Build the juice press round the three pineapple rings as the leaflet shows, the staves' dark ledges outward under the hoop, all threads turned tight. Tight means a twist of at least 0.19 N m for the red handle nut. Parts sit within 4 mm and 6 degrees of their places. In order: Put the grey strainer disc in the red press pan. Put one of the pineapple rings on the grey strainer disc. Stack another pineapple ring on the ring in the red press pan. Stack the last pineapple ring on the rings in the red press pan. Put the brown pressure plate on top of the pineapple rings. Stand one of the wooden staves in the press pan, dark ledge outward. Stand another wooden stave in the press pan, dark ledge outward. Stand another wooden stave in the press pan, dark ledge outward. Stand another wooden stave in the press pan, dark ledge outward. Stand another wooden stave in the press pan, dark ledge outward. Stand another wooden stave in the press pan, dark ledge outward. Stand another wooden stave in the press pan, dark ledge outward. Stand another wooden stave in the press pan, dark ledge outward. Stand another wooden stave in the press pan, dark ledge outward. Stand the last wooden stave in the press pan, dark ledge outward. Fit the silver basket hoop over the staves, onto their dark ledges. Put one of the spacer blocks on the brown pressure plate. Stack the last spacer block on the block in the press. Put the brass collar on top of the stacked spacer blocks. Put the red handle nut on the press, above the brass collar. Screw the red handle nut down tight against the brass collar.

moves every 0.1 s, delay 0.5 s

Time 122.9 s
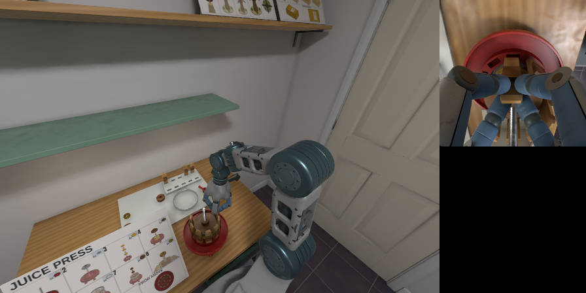C534 R495655359491599494484492402014t500483656i517500657m500516657r484500657e541556314

R500505500
R500507500
R500508500
R500509500
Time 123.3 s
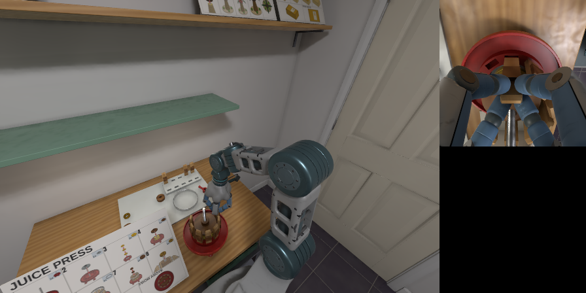C534 R495656358492599494484493402014t500483656i517500657m500516657r484500657e540556314

R500509500
R500505500
hold
hold
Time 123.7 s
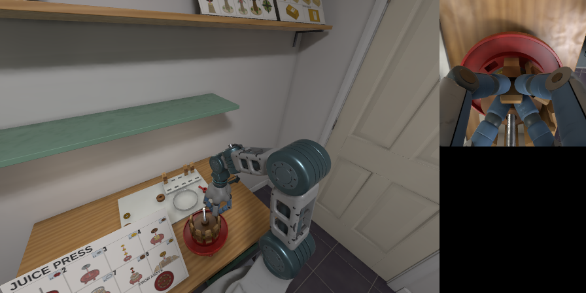C534 R495659358492599494484492402014t500483656i517500657m500516657r484500657e539556315

R500500500t500506498i489500495m500490495r510500495
Rt500501500i499500500m500499500r499500500
Rt500498500i502500500m500502500r498500500
Rt500496500i504500500m500504500r496500500
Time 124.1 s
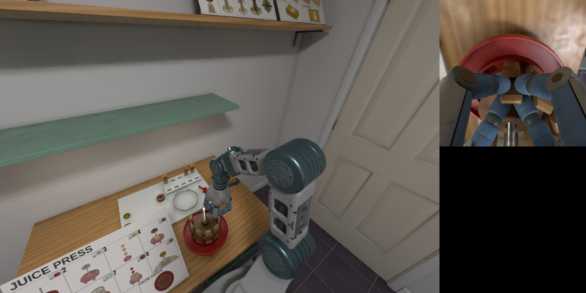C534 R495662358492599494484492402014t500483656i517500657m500516657r484500657e538557316

Rt500492499i508500499m500508499r492500499
Rt500491500i508500500m500509500r491500500
Rt500495500i505500500m500506500r494500500
Rt500499500
R499496500t500501500
R498488500
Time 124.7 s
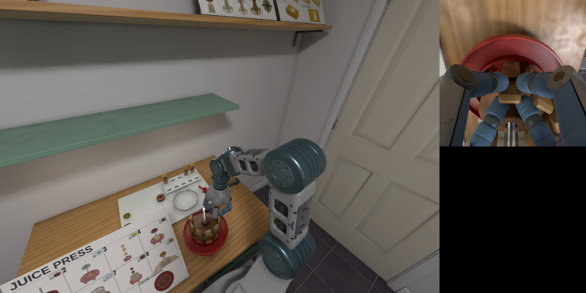C534 R495662358492599494484493402021t500479657i520500657m500519657r480500657e539557316

R497483502500501500500
R498483504500502500500
R497487510500504500500
R495490518500507500500
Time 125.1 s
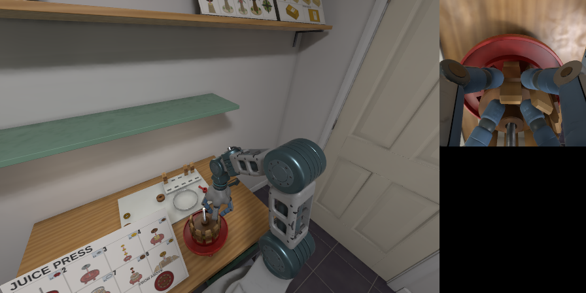C534 R495661358492599494484492402035t500473657i526500657m500526657r473500657e539557316

R489495529500513501500
R483500541500519501500
R476505549501524501500
R470508553501528501500
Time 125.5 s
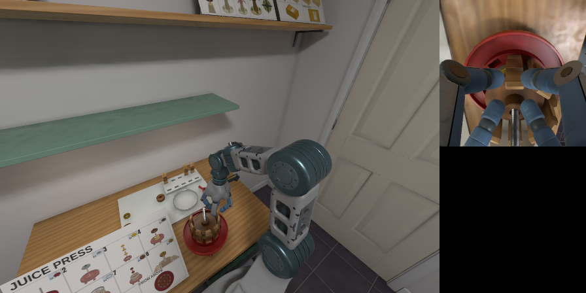C534 R494654361491599495481493402034t500473657i526500657m500527657r473500657e540556315

R468510555501530501500e471516541
R467511556502531502500e471519540
R468511556502531503500
R466511556501530504500
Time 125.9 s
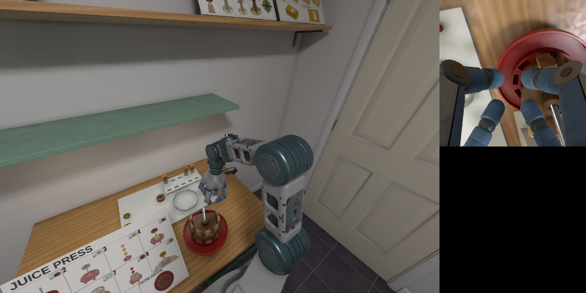C534 R488653374489599496461492408034t500473657i526500657m500527657r473500657e535557322

R466511556501530504500
R466511556501530504500
R467509554501529505500
R467507551501527505500
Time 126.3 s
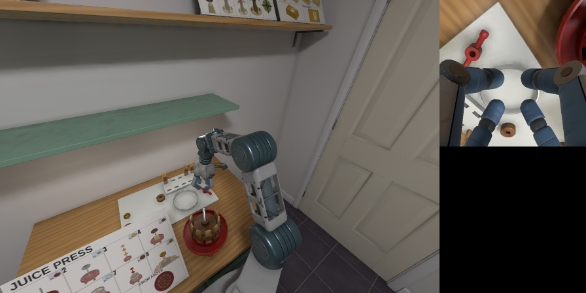C534 R472658401487599503421491439034t500473657i526500657m500527657r473500657e518566344

R468501547501525503500
R468495542502523502500
R471493533504519500500
R478494524504514499500
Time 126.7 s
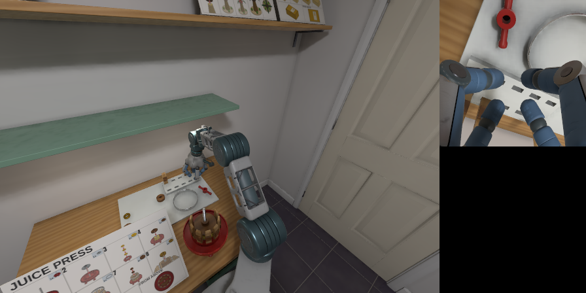C534 R458663424484598508403486478034t500473657i526500657m500527657r473500657e504578360

R485496514503508499500
R493498506
R498499502501501500500
hold
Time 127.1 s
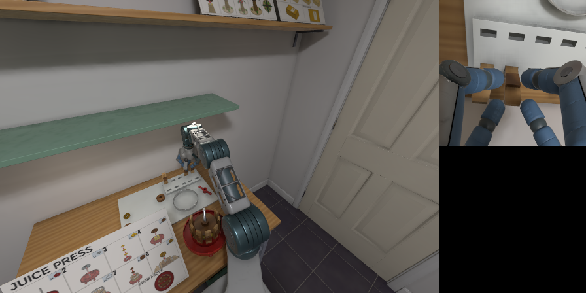C534 R445662442485598515402484511034t500473657i526500657m500527657r473500657e489590369

hold
R500505500501499500500
R501510500500498500500
R501513500
